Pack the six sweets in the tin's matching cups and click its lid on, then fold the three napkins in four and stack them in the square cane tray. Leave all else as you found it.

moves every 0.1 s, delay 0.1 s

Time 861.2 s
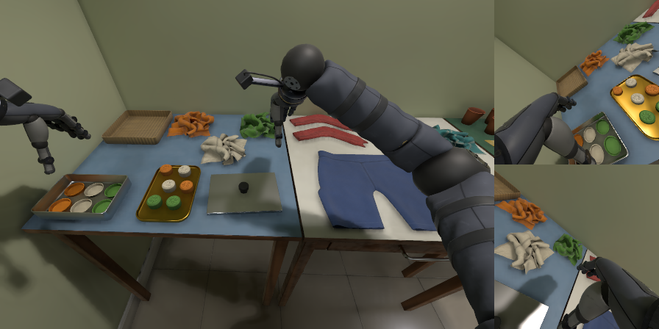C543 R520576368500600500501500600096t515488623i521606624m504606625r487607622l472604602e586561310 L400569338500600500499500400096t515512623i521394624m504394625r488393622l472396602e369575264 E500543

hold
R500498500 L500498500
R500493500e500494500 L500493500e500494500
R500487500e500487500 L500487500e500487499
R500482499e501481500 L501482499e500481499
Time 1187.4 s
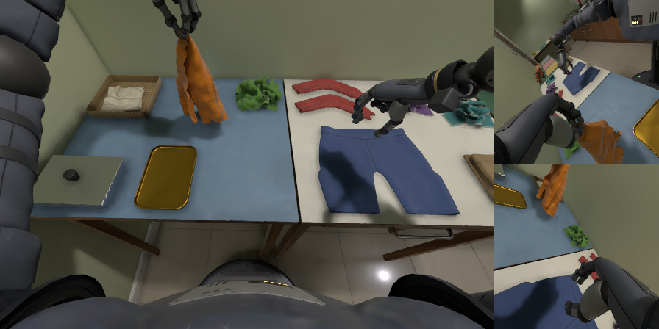C557 R572587335500600500443500582040t515519624i523574625m506574625r490540566l479539559e636549255 L464549367500600500404500526000t516458622i523445624m506446624r490457556l478458551e415540316 E500557

hold
hold
hold
L502501499
L505504498
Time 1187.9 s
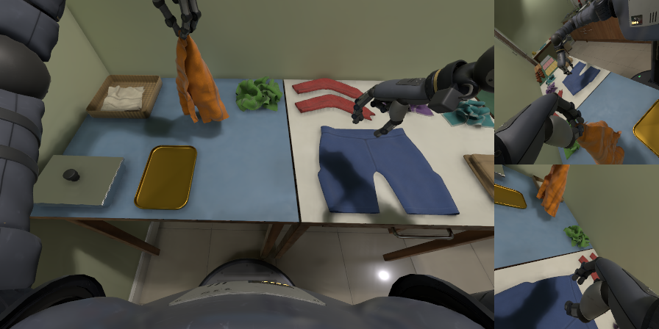C557 R572587335500600500443500582040t515519624i523574625m506574625r490540566l479539559e636549255 L465550367500600500404500526000t516458622i523445624m506446624r490457556l478458551e415540316 E500557

L510508497500499500500
L513510496
L516513495500499500500
L519515494500498500500
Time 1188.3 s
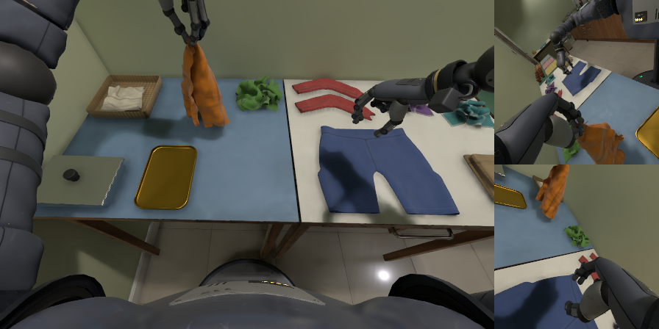C557 R572587335500600500443500582040t515519624i523574625m506574625r490540566l479539559e636549255 L470554365500600500403500525000t516458622i523445624m506446624r490457556l478458551e415544316 E500557

L520516493
L519517493500499499500
L518518493
L517518493
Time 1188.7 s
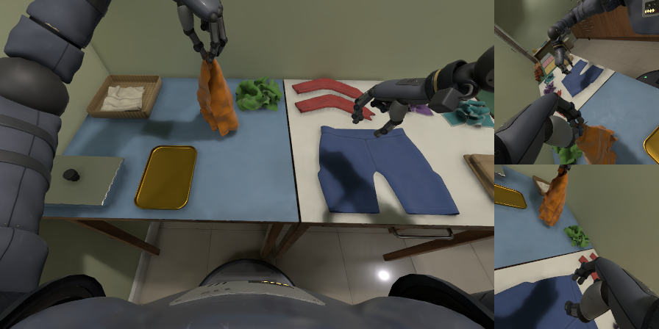C557 R572587335500600500443500582040t515519624i523574625m506574625r490540566l479539559e636549255 L479562362500600500403500523000t516458622i523445624m506446624r490457556l478458551e415550316 E500557

L517518492
L517518492
L517518492
L517518492
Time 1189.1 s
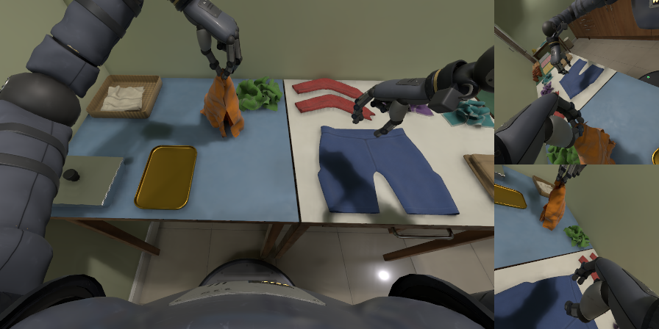C557 R572587335500600500443500582040t515519624i523574625m506574625r490540566l479539559e636549255 L486570359500600500403500523000t516458622i523445624m506446624r490457556l478458551e416556316 E500557

L517518493
L516519493e501508499
L516519492e503508500
L516518492
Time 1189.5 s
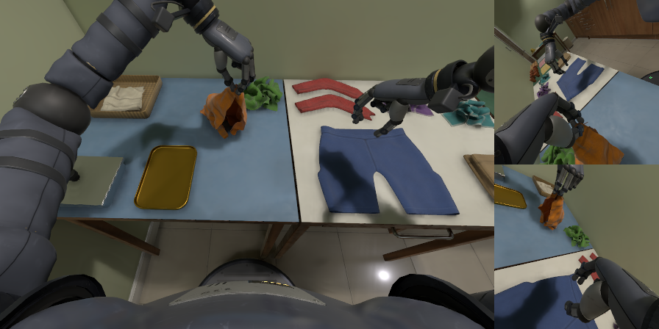C557 R572587335500600500443500582040t515519624i523574625m506574625r490540566l479539559e636549255 L494579355500600500403500523000t516458622i523445624m506446624r490457556l478458551e418561316 E500557

L517518493
L517519493500499500500
L516519493
L516519493500499500500
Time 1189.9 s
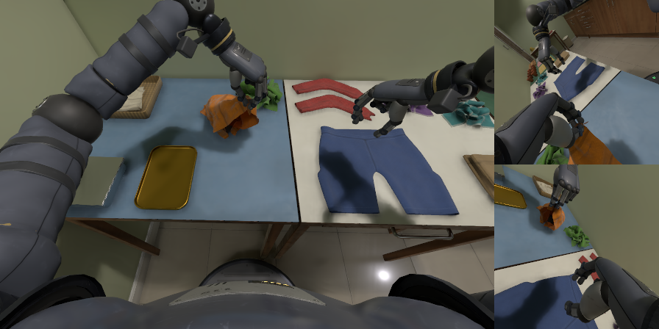C557 R572587335500600500443500582040t515519624i523574625m506574625r490540566l479539559e636549255 L501587352500600500403500522000t516458622i523445624m506446624r490457556l478458551e420566316 E500557

L516519493
L516519493500499500500
L516519493500498500500
L516519493
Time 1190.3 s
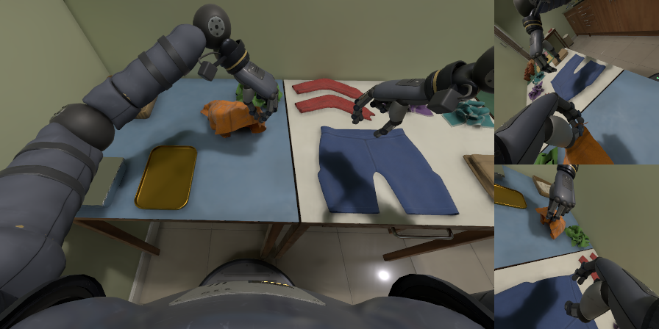C557 R572587335500600500443500582040t515519624i523574625m506574625r490540566l479539559e636549255 L509596349500600500402500520000t516458622i523445624m506446624r490457556l478458551e424571316 E500557

L516519493
L516519494501499500500
L516520494500498500500
L515520493500498500500e505508498
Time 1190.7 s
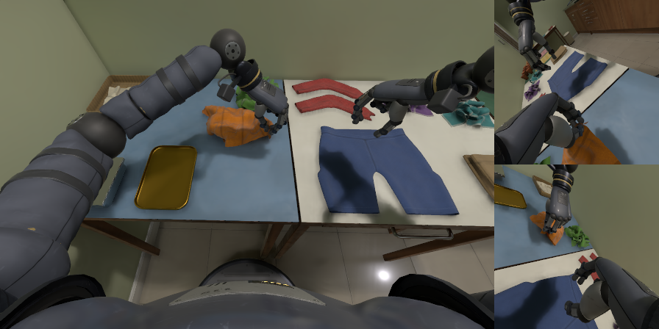C557 R572587335500600500443500582040t515519624i523574625m506574625r490540566l479539559e636549255 L516605346500600500402500519000t516458622i523445624m506446624r490457556l478458551e428575315 E500557

L514520493500498499500
L514520494500498499500
L514521494500498500500
L513521494500498500500
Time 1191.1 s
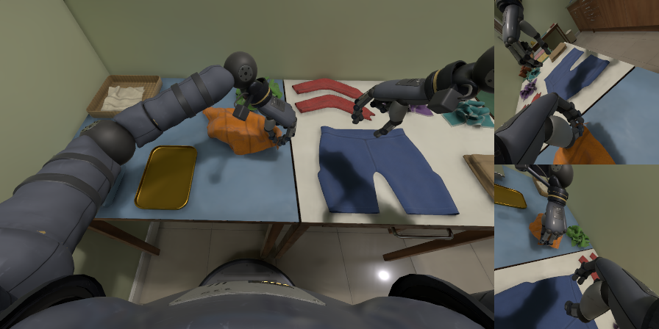C557 R572587335500600500443500582040t515519624i523574625m506574625r490540566l479539559e636549255 L522614343500600499401500516000t516458622i523445624m506446624r490457556l478458551e431579314 E500557

L511518495501498500500
L509514496501498500500
L506509497
L503505499
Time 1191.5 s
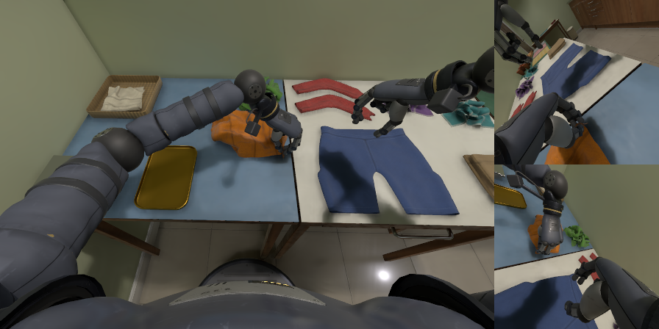C557 R572587335500600500443500582040t515519624i523574625m506574625r490540566l479539559e636549255 L527620342500600500401500513000t516458622i523445624m506446624r490457556l478458551e433583313 E500557

L501502500
hold
hold
L498501500
L496502500500501500500
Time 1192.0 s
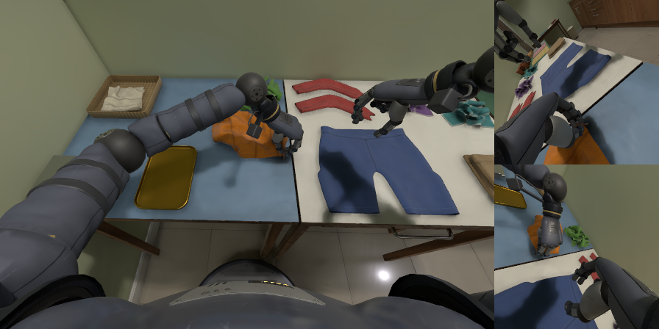C557 R572587335500600500443500582040t515519624i523574625m506574625r490540566l479539559e636549255 L527621342500600500401500513000t516458622i523445624m506446624r490457556l478458551e433583313 E500557

L493504500500502500500
L492504500500503500500
L493504500
L495503500499502500500
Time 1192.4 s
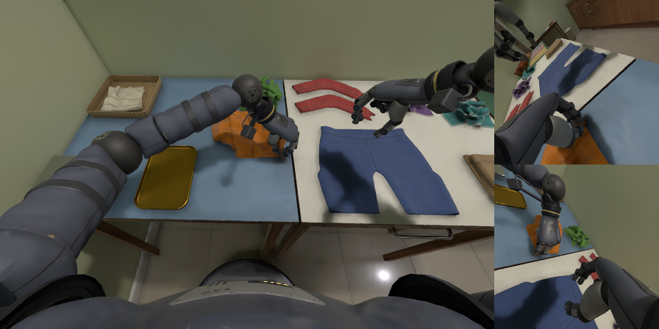C557 R572587335500600500443500582040t515519624i523574625m506574625r490540566l479539559e636549255 L524623342500600500401500516000t516458622i523445624m506446624r490457556l478458551e431584312 E500557

L497502499
L498501500500501500500
hold
L499500500
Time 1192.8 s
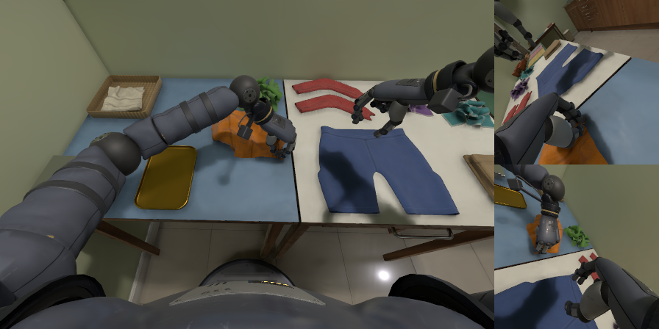C557 R572587335500600500443500582040t515519624i523574625m506574625r490540566l479539559e636549255 L523624342500600500402500518000t516458622i523445624m506446624r490457556l478458551e431584312 E500557

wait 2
L501500500m500501500
L503500499t499503501i500497501m500496501r500501502l500501501
L504500499t499514502i501488501m500486502r500503504l501502505
L503500499t499522502i501483501m500482501r500502508l501503506
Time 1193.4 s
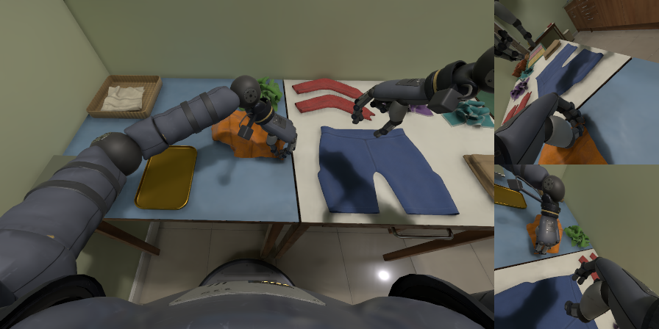C557 R572587335500600500443500582040t515519624i523574625m506574625r490540566l479539559e636549255 L524624341500600500402500518005t515461623i523441625m506442625r490458558l478459552e432584312 E500557

L503500499i500485500m500484500r500501505l501502507
L504499499t500512500i500491500m500491500l500501504
L503499500r500500502
L503500500t500502500r500500502l500500501
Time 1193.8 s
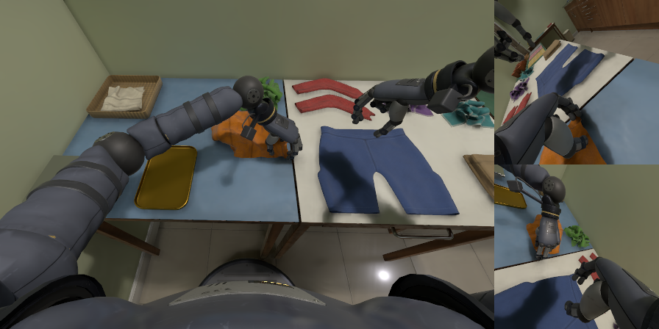C557 R572587335500600500443500582040t515519624i523574625m506574625r490540566l479539559e636549255 L525623341500600500402500518039t515480624i524426625m506426625r490459563l478461559e433584312 E500557

L503500499r500500502
L503500499r500500502
L503500499
L503500499
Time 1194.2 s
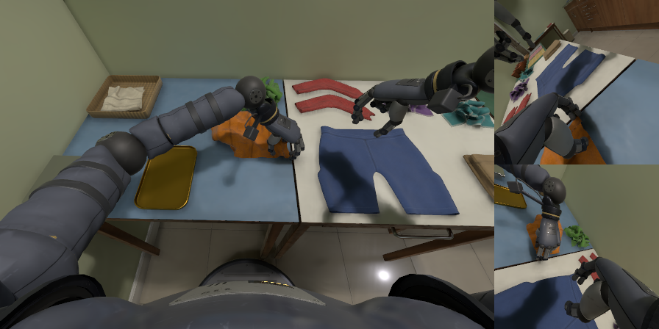C557 R572587335500600500443500582040t515519624i523574625m506574625r490540566l479539559e636549255 L526624341500600500402500518040t515481624i524426625m506426625r490459566l479461559e434584312 E500557

hold
L502500500
hold
hold
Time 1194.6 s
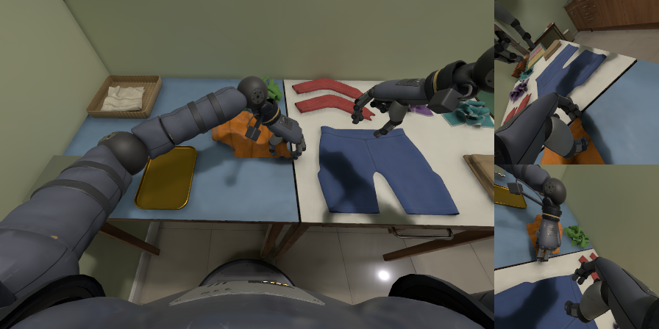C557 R572587335500600500443500582040t515519624i523574625m506574625r490540566l479539559e636549255 L527624341500600500402500518040t515481624i524426625m506426625r490459566l479461559e435584312 E500557

hold
hold
L499492500
L498484500
L496477500
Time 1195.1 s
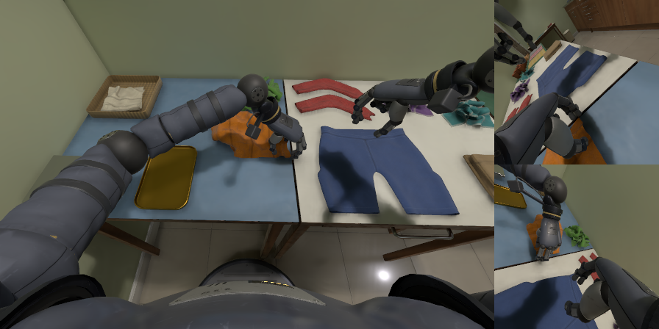C557 R572587335500600500443500582040t515519624i523574625m506574625r490540566l479539559e636549255 L527620341500600500402500518040t515481624i524426625m506426625r490459566l479461559e434583313 E500557

L493473499500499500500e492486505
L488476500500495500500
L483483500500492500500
L477486500500489500500
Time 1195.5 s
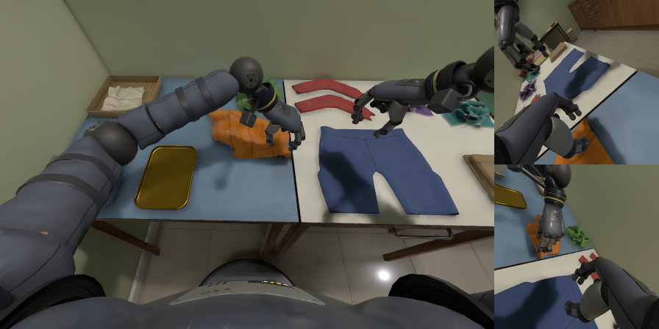C557 R572587335500600500443500582040t515519624i523574625m506574625r490540566l479539559e636549255 L522610341500600500401500511040t515481624i524426625m506426625r490459566l479461559e428578314 E500557

L472486499500487500500
L470486499500486500500
L470487499500486500500
L470487499499487500500
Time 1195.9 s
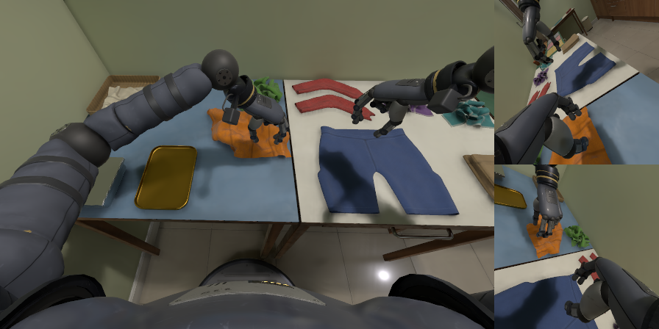C557 R572587335500600500443500582040t515519624i523574625m506574625r490540566l479539559e636549255 L507603341500600500401501488040t515481624i524426625m506426625r490459566l479461559e415577311 E500557

L470487500499487500500
L470490499500486500500
L469492498500486501500
L468495498499487501500
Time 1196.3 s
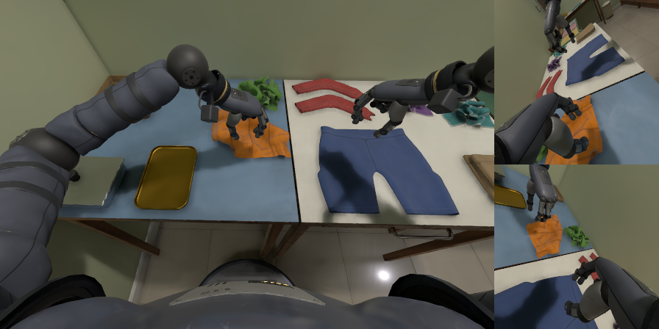C557 R572587335500600500443500582040t515519624i523574625m506574625r490540566l479539559e636549255 L495599340500600500405500469040t515481624i524426625m506426625r490459566l479461559e402575305 E500557

L468497498500487500500e471494483
L468498498500486500500
L467497498500486500500
L467497497500487500500
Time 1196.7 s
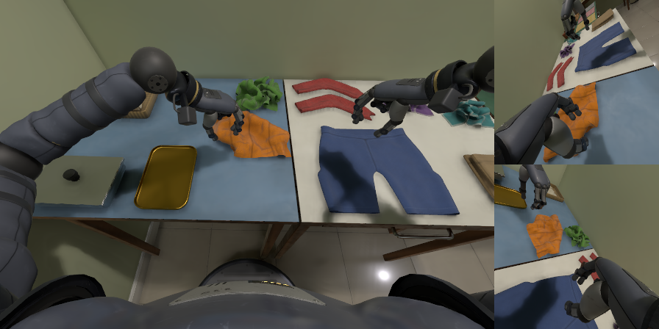C557 R572587335500600500443500582040t515519624i523574625m506574625r490540566l479539559e636549255 L481598339501600500414501450040t515481624i524426625m506426625r490459566l479461559e390573297 E500557

L469498497499487500500
L474498498499489501500
L479499499500492501500
L486499499500494500500
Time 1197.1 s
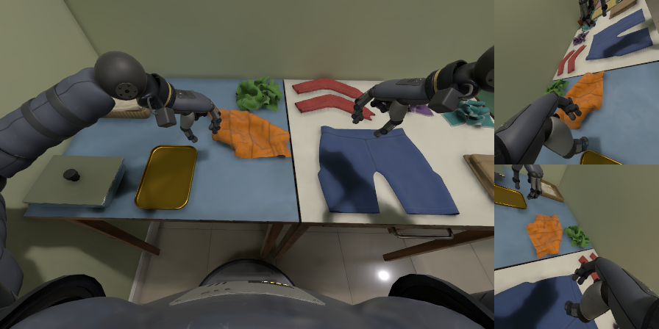C557 R572587335500600500443500582040t515519624i523574625m506574625r490540566l479539559e636549255 L469597338500600500423500436040t515481624i524426625m506426625r490459566l479461559e381571289 E500557

L492499499
L497500500500499500500
hold
L500500500
hold
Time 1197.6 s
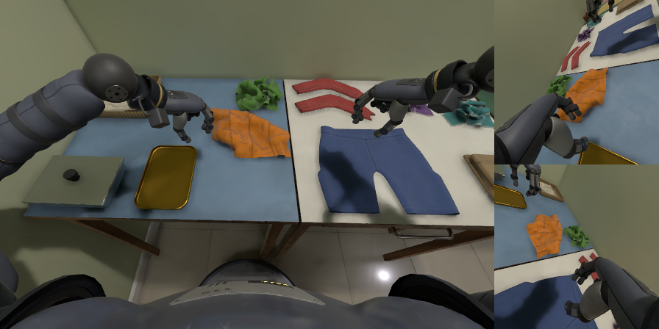C557 R572587335500600500443500582040t515519624i523574625m506574625r490540566l479539559e636549255 L467597338500600500425500434040t515481624i524426625m506426625r490459566l479461559e380570287 E500557

hold
R497501500500499500500
R493503501
R487505503500498500500
R481508504500498500500
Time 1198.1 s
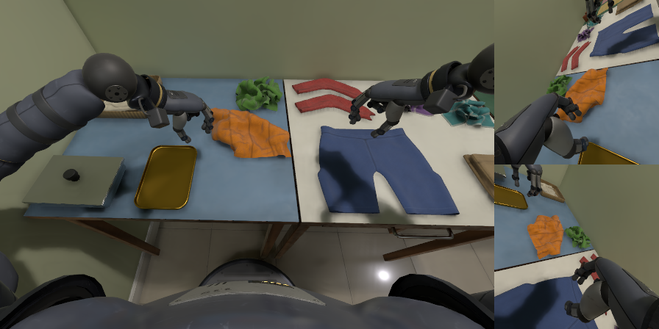C557 R569588336500600500442500581040t515519624i523574625m506574625r490540566l479539559e635550257 L467597338500600500425500434040t515481624i524426625m506426625r490459566l479461559e380570287 E500557

R476510505500498500500
R473511506500497500500
R472512506500496500500
R472512506500496500500
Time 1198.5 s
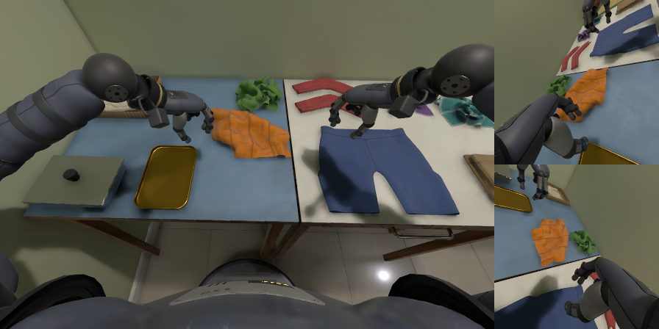C557 R557593338500600500438500578040t515519624i523574625m506574625r490540566l479539559e632552267 L467597338500600500425500434040t515481624i524426625m506426625r490459566l479461559e380570287 E500557

R472511506500497500500
R472511505500497500500
R473513505500497500500e488503523
R474515506500497500500e487505522
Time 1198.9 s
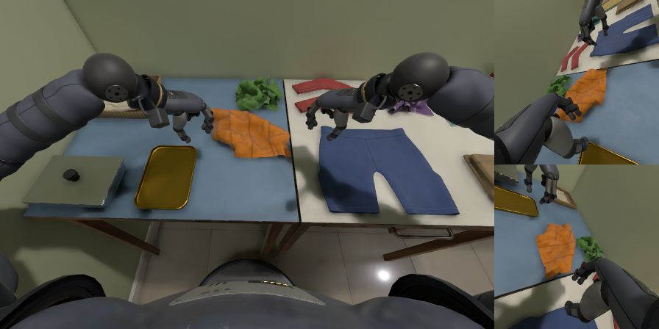C557 R545598341500600499434501575040t515519624i523574625m506574625r490540566l479539559e627555278 L467597338500600500425500434040t515481624i524426625m506426625r490459566l479461559e380570287 E500557

R475516506501497500500
R477520505
R478521506500498501500
R479520506500498501500
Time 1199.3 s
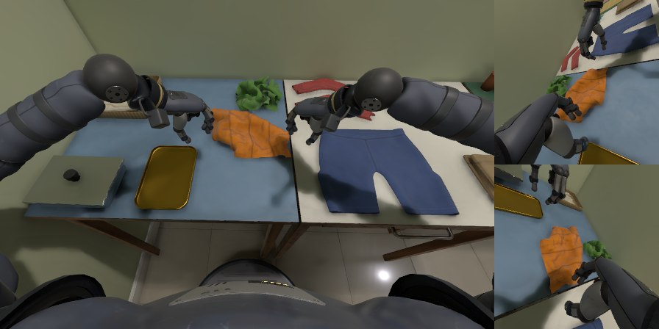C557 R534607344500600500431500573040t515519624i523574625m506574625r490540566l479539559e621560287 L467597338500600500425500434040t515481624i524426625m506426625r490459566l479461559e380570287 E500557

R480522505500498500500
R483523505
R489523503501499500500
R495521501
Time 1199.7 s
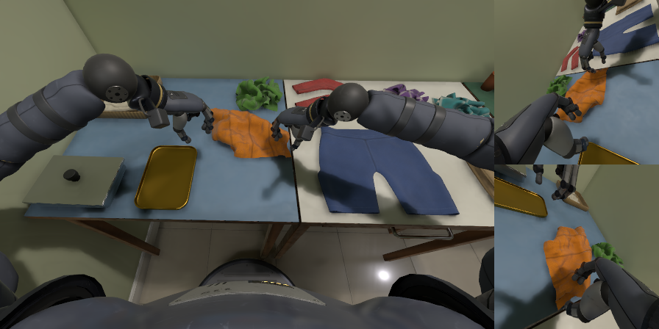C557 R527617346500600500430500571040t515519624i523574625m506574625r490540566l479539559e616566292 L467597338500600500425500434040t515481624i524426625m506426625r490459566l479461559e380570287 E500557

R498518500
R500514500
R501510500
R500507499
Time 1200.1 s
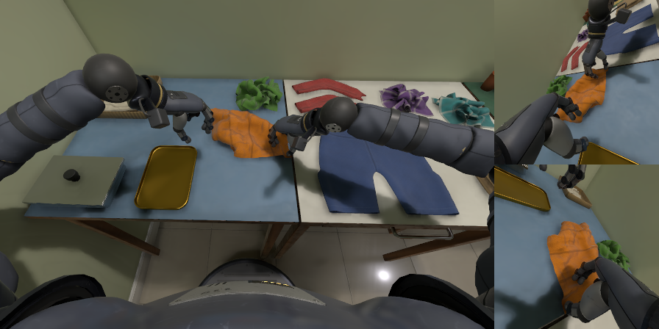C557 R526624346500600500430500571040t515519624i523574625m506574625r490540566l479539559e615569292 L467597338500600500425500434040t515481624i524426625m506426625r490459566l479461559e380570287 E500557

hold
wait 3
Rt500504500i500496500m500497500
Rt500505500i500495500m500496500
hold
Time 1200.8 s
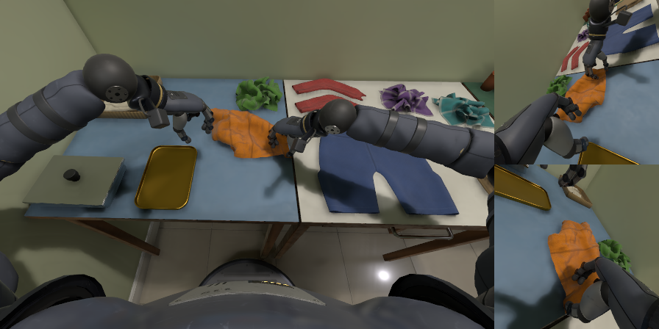C557 R526624346500600500430500571038t515520624i523573625m506573625r490540566l479539559e615569292 L467597338500600500425500434040t515481624i524426625m506426625r490459566l479461559e380570287 E500557

Rt501505500i500495500m500496500
Rt501505500i500495500m500496500
Ri500495500m500496500
Rt500505500i500495500m500496500
